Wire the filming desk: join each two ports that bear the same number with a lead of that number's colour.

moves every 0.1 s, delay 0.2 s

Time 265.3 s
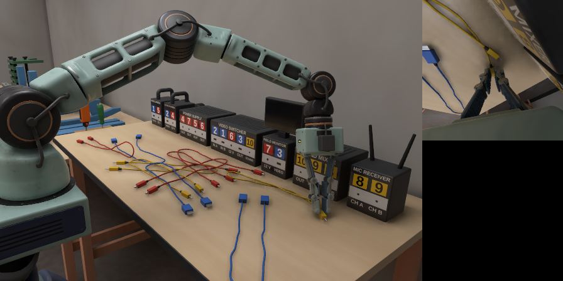C517 R563597430503595470600500509011e478501453

R500491500
R500481500
R499471501500495500500
R497467503500489500500
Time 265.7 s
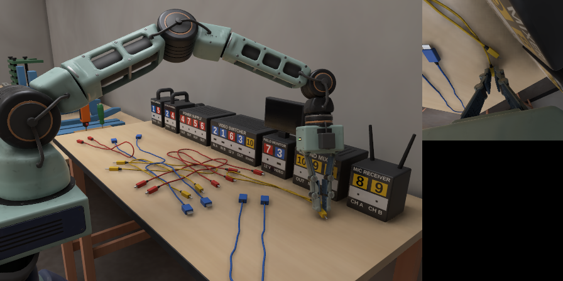C517 R563594430503595470600500509011e477500452

R495475506500478500500
R494487508499467501500
R493495511499460501500
R492498511500458500500
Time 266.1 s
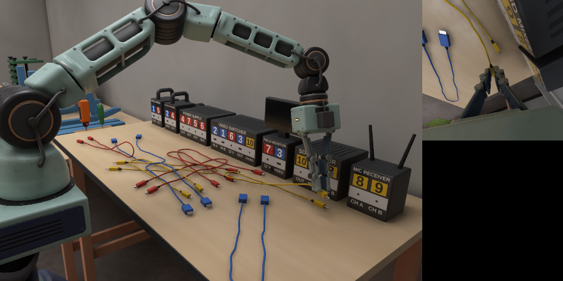C517 R561583432510595472594500534011e472490452

R492499511501457500500
R492499511500456501500
R492499511500456501500
R491499511501457501500
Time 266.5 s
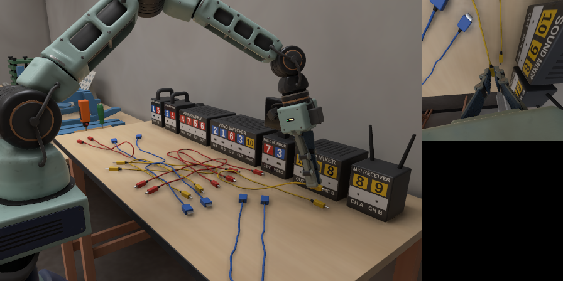C517 R558582437525595484555500584011e463476447

R491499511501456501500
R491499512500456500500
R491499512500458500500
R493500511500461501500
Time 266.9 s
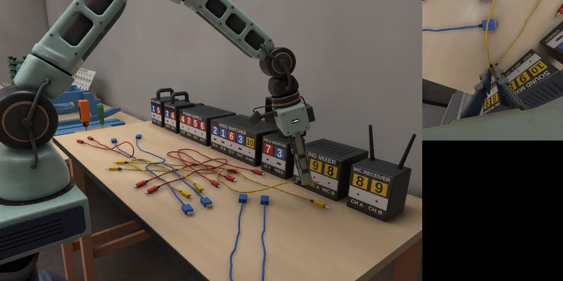C517 R554581442530595500499500600011e461466432

R499505511501470501500
R505510511501481500500
R508513510500491500500
R510512509500497500500
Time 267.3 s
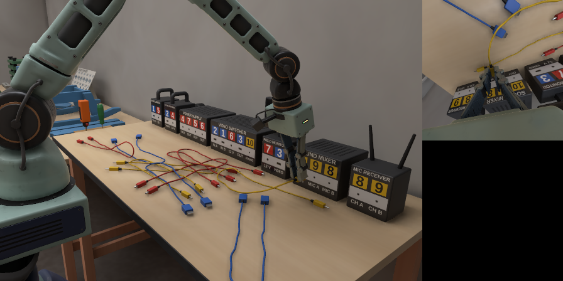C517 R552582448524595517444499583011e464464420

R508507506
R505502503
hold
hold
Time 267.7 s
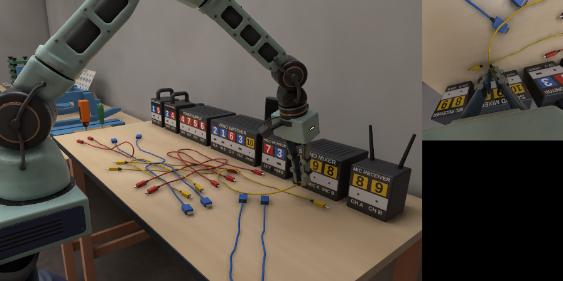C517 R556587451523596518439499580011e470469420

hold
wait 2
R501499504499500501500
R502498508
R505499509499500501500
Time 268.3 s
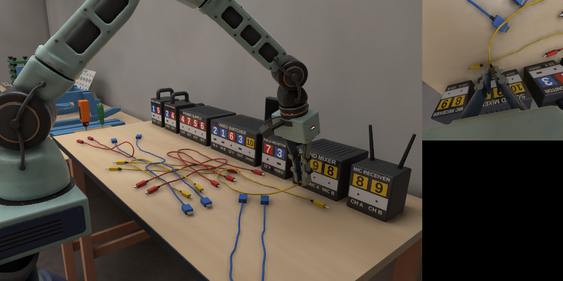C517 R556586451523595518440500580011e470469420

R507500507
R507500505
R506500504
R509500507
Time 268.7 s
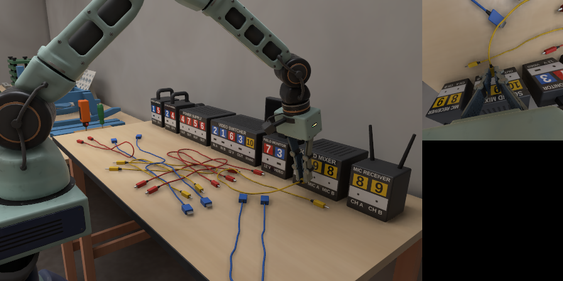C517 R558586454522596517440500580011e471471423

R512501509
R513499510
R511499509
R511499508
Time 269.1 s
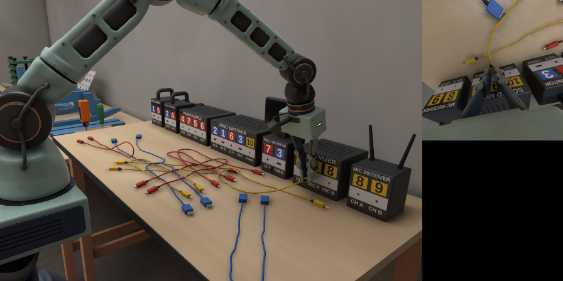C517 R561586456522596517440499580011e474474425

R508498506
R502498502
R497498498
R497498498
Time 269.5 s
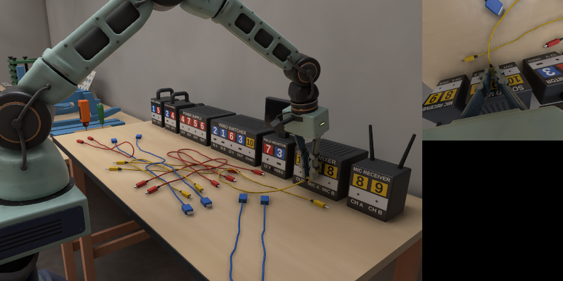C517 R562586458520597516440499580011e475476426

hold
hold
hold
hold
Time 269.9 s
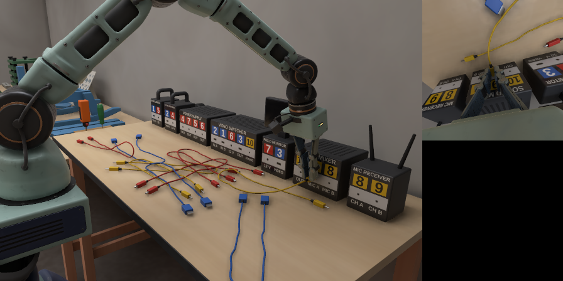C517 R562587458522596517440500580011e474474425

R499499499
R500499500500500500523
R500500500
hold
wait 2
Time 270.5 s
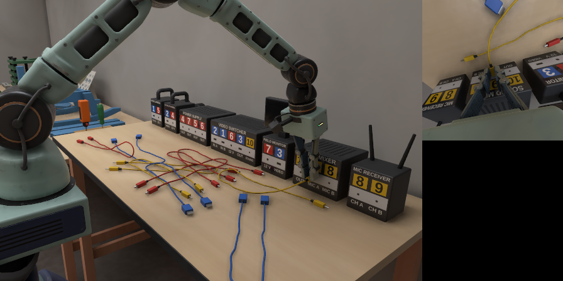C517 R562586458522596517440500580014e474475425

hold
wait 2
R496493497
R491486493500501500500
R488479488500505500500
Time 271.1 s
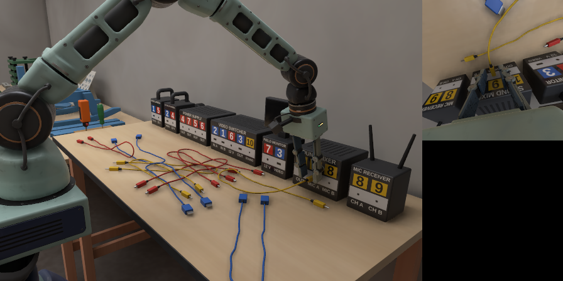C517 R562587458522596517440500580034e474475425

R488478486500512500500
R495485488500524500500
R503495490500534500500
R507500491500540500500
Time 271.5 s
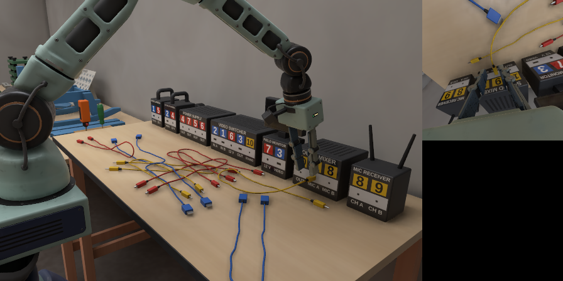C517 R558579453524596515447500585034e467468424

R508500490500544499500
R508500490499545499500
R508500490499545499500
R507500490499543499500
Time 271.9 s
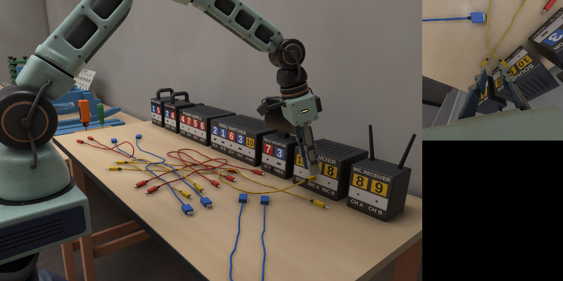C517 R560577449529596502494499600034e463469435

R506501491499540499500
R505509494499531499500
R503517496499519499500
R501520497500509499500
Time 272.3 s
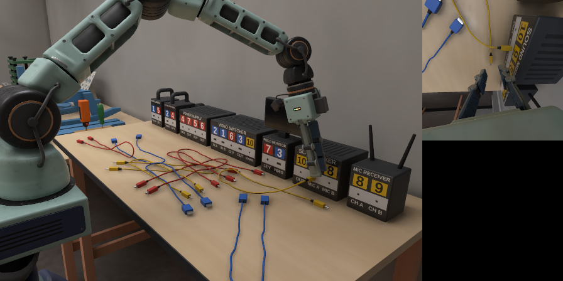C517 R563577444523595481563500578034e466479447

R500518499
R500512500
R500505500500500500500
R500501500
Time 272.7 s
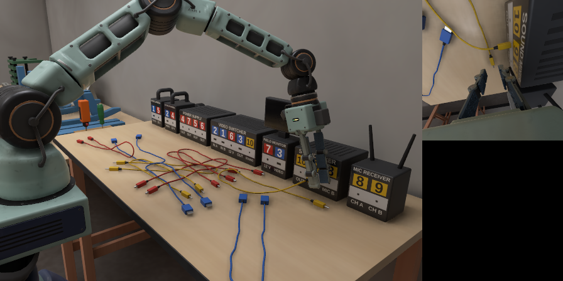C517 R564584442520595477576500565034e469485451

hold
hold
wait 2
R501509501500501500500e502507505
R501518501500502500500
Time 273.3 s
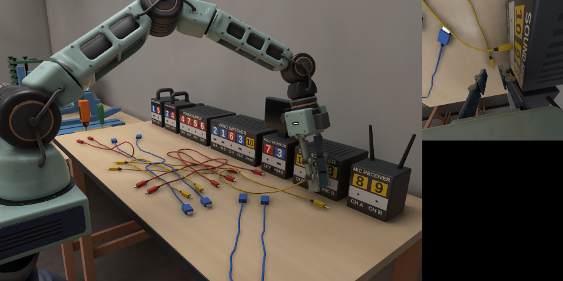C517 R564586442520595477576500565034e469486451

R501523501
R501521500500501500500
R500515500
R500508500500500500466
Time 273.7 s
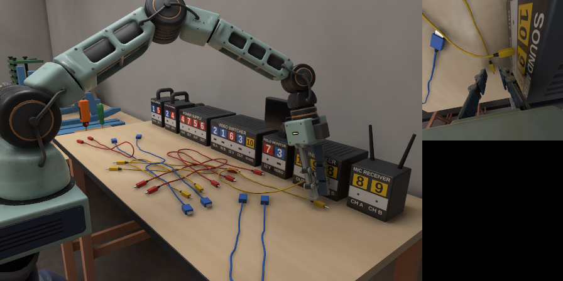C517 R564593443520595476577500564034e471490453

R500503500
hold
hold
hold
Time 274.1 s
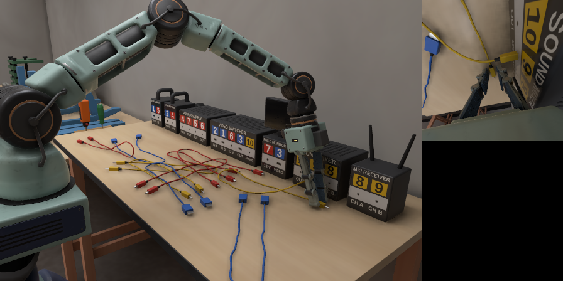C517 R564597443519595476578500563024e472492454

hold
hold
hold
R500491500
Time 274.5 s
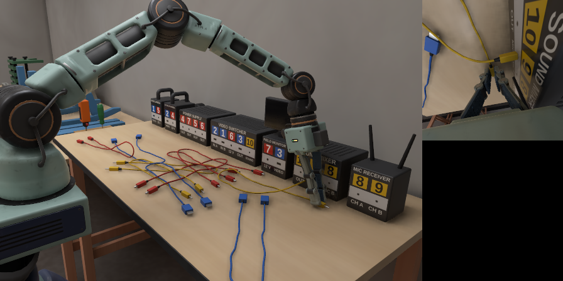C517 R564597443519595476577500563011e472492454

R500481499500499500500
R501470497500495500500
R504466492500488500500
R508473483500476500500
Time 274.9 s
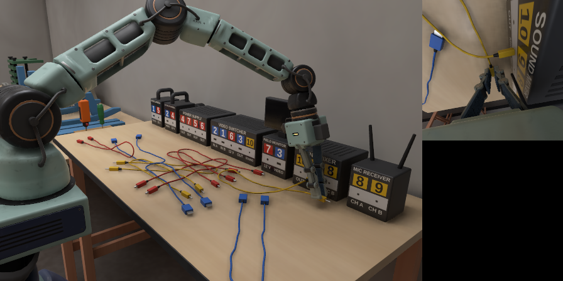C517 R564592443520595476576500564011e471490453

R512486476500465500500
R514495472500459500500
R514498472500456500500
R514499471501454500500
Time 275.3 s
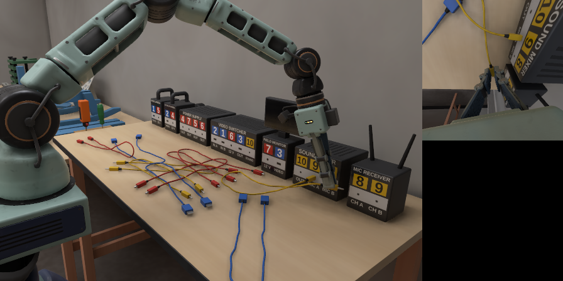C517 R568582435528595486544500590011e469479443

R514500470501454500500
R514500471501455500500
R513501475501459500500
R514505483500469500500
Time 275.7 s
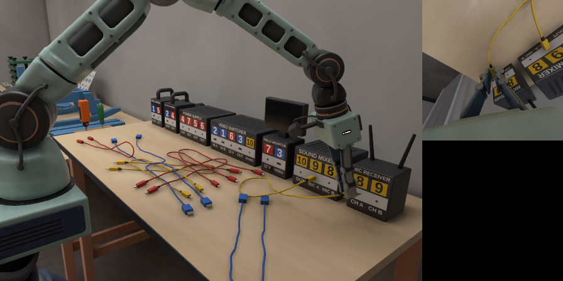C517 R574582422530595507478499597011e475473418

R515510493500480499500
R513513503500490499500
R511512507
R507507506
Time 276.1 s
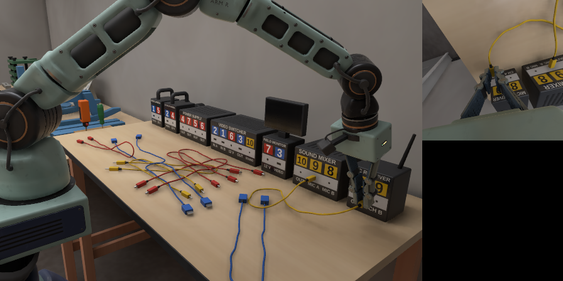C517 R581585417525595520441499581011e483481402

R504502504
R502500501
hold
hold
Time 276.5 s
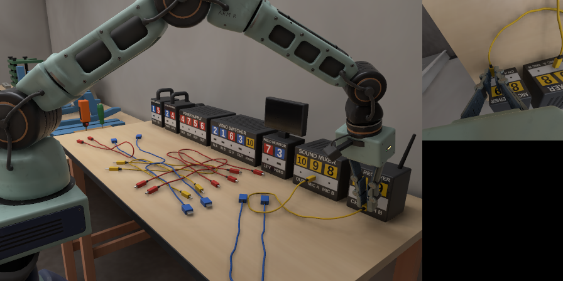C517 R584587419525595520440499580011e486485403

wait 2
R502499503498500501500
R504498505497500502500
R506499506497501502500
R507500506
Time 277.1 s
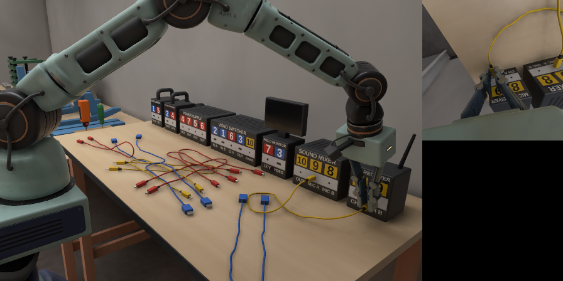C517 R584587419525595519440500580011e486486404

R510501507500500500500
R513500509
R512500510
R511500509
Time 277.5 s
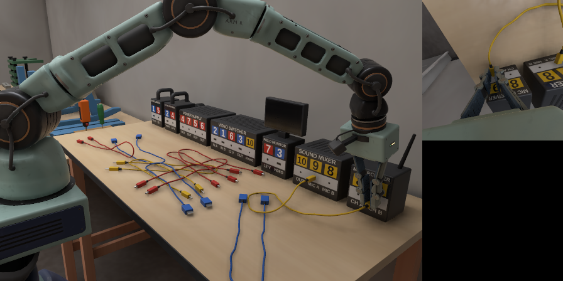C517 R587587422523596517440500580011e489490407

R511500509
R510500507
R505500504
R501500501
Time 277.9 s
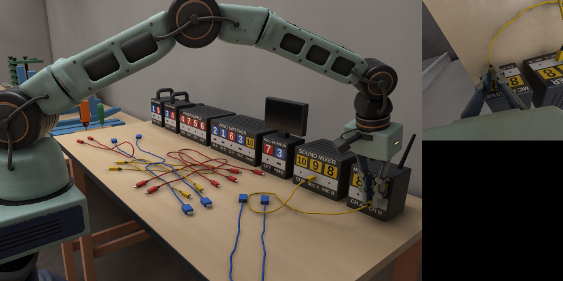C517 R588587423521596516440500580011e491494408

R500500500
hold
hold
hold
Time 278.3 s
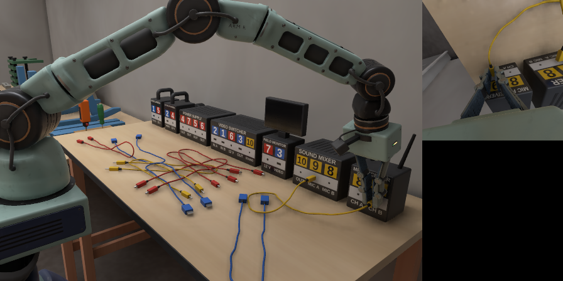C517 R588587423523596517440500580011e490491407

hold
R503500502
R505500504
R510500507501500500500
R515500511
R515500511
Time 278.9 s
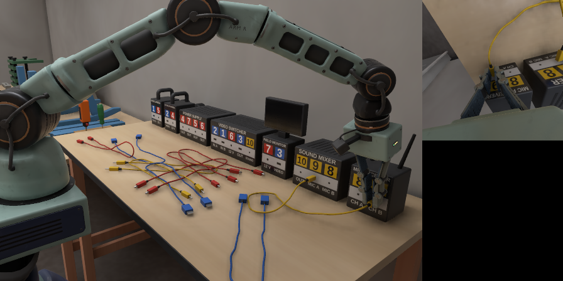C517 R588587423522596516440500580011e490492407

R513500510
R507500505
R499500499
R498500498
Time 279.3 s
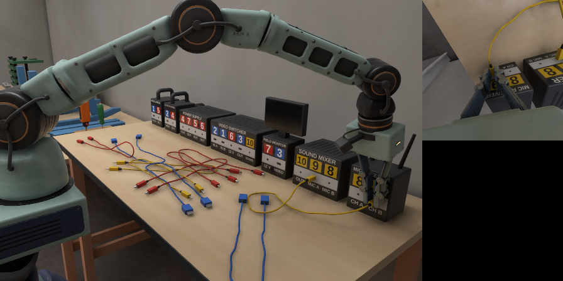C517 R589587423520597516440499580011e492496408

R498499499
hold
hold
hold
R498499499500500501523
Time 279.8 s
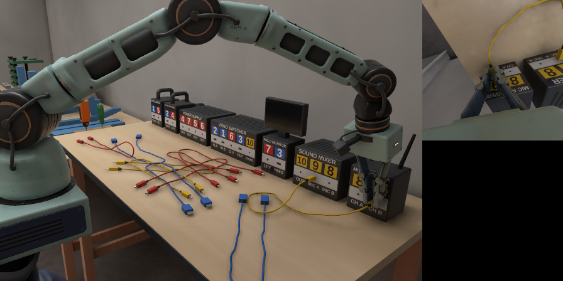C517 R589588423523596518440499580011e490492407

hold
hold
hold
hold
hold
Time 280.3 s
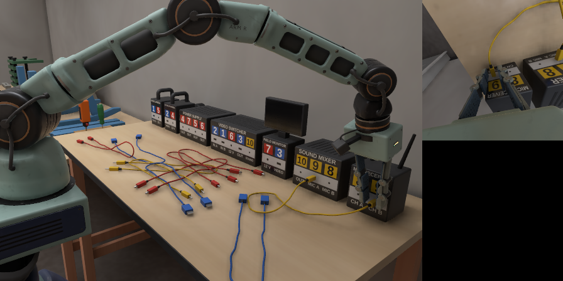C517 R589587423522596518440499580033e490492407

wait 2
R492490493
R484481487
R478478483
R478484483
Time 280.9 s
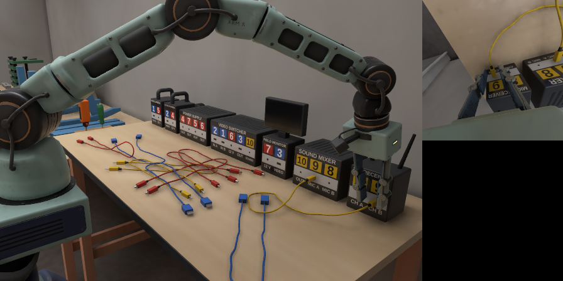C517 R586585421522596517440499580034e489490406

R486491489
hold
hold
hold
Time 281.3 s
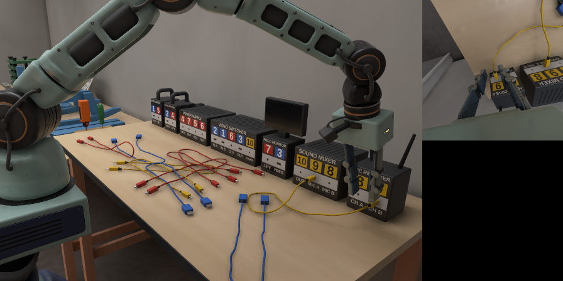C517 R579579416522596518440499580034e482479403

hold
B500502500
B500505500
B500509500
B500513500
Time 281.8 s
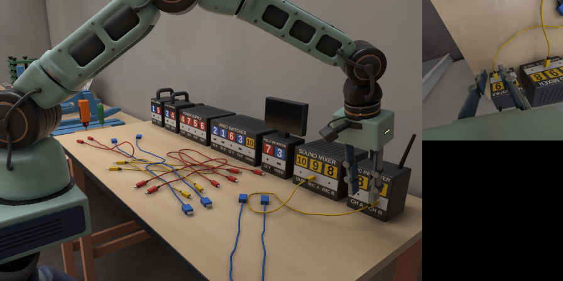C517 R579579416522596518440499580034e482479403

B500517500
B500520500
B500522500
B500525500
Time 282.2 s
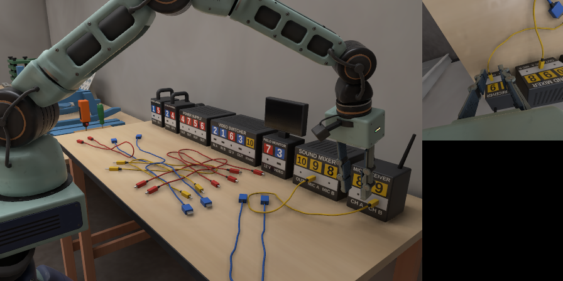C517 R576579420522596518440499580034e478479407

B500528500
B500531500
B500533500
B500534500
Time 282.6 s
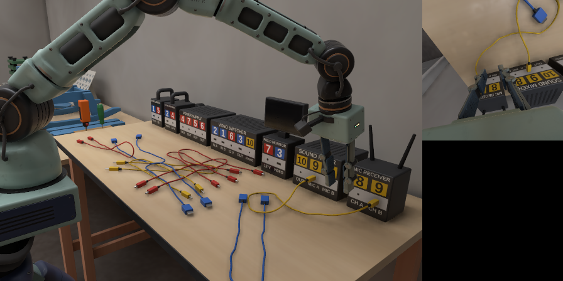C517 R569579429522596518440499580034e472479416

B500535500
B500537500
B500538500
B500538500
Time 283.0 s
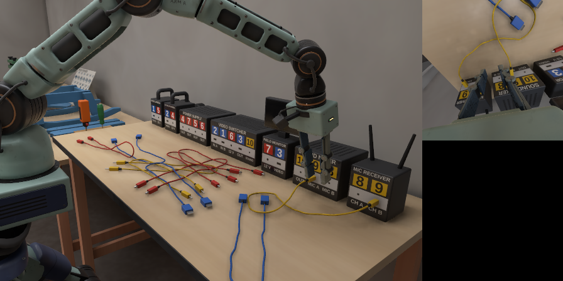C517 R560579441522596518440499580034e463479428

B501539500
B501538499
B500537499
B500536500
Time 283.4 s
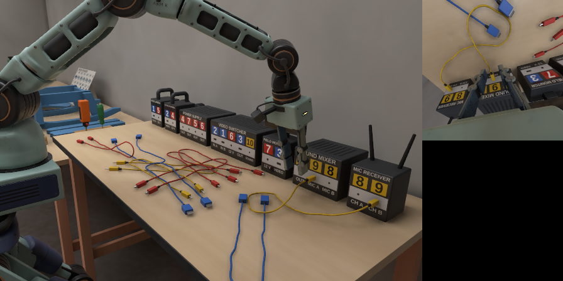C517 R550579454522596518440499580034e453479441

B500535500
B500534500
B500532500
B500529500
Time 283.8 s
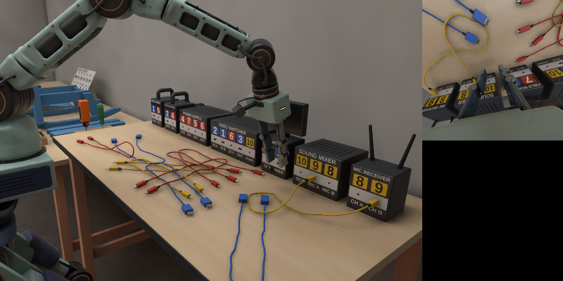C517 R540579467522596517440499580034e443479454

R500500500 B500526500
B500524500
B500521500
B500518500
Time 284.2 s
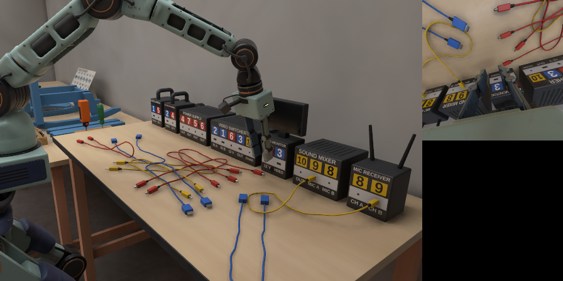C517 R532579477522596517440499580034e435479464

B500514500
B500510500
B500507500
hold
